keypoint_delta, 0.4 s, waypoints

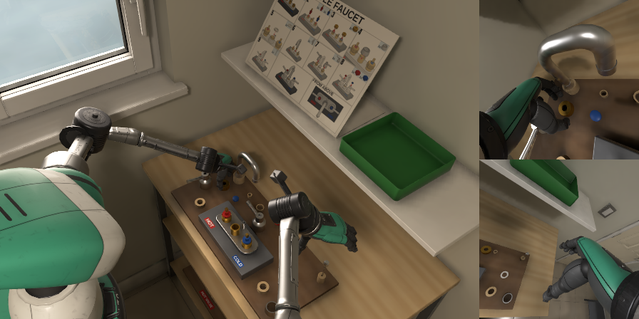R 200 909 597, 0 100 0, 95 0 31, 96, tips 15 -12 123, 21 106 124, 4 106 125, -13 107 122, -28 104 102. L -33 1187 1029, 1 100 -1, -29 0 -96, 48, tips 15 -15 124, 24 -78 125, 6 -78 125, -10 -40 66, -21 -39 60. Base. Camera 1237, 1 73 69, 100 -2 0

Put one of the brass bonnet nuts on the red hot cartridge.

L500525500501500505498500497t500500500r500500500l500500500 B500500500
